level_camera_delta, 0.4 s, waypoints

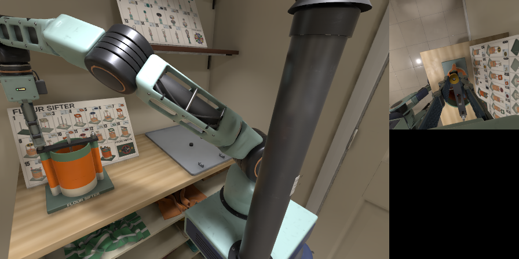R -451 264 481, 0 100 0, -66 0 75, 25. Base. Camera 499, 2 40 92, 100 -6 0

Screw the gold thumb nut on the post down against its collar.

R500501501500578500475 B500500500
